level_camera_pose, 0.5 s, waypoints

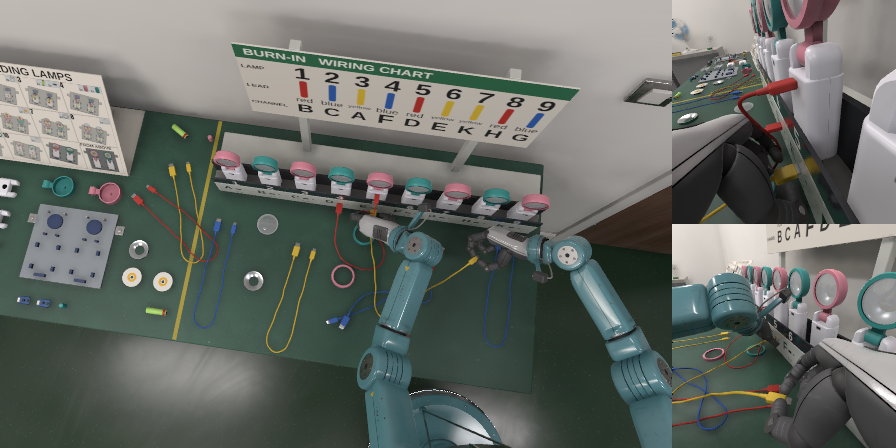R 335 1252 227, -55 75 -36, -56 -2 83, 2, tips 18 34 106, 19 57 108, 7 45 66. L 104 1323 357, 3 85 53, 100 1 -7, 17, tips 17 -25 106, 17 -70 108, 6 -44 74. Base. Camera 1357, 1 97 24, 100 -1 0
R584813307445575464444498583002t500500500i500500500m500500500 L526831339503585553600501493017t500500500i500500500m500500500 B500500500

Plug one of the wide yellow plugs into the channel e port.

R584813307445575464444498583000t500503498i501497498 L525833335508583555599500486016i500501500m500500499
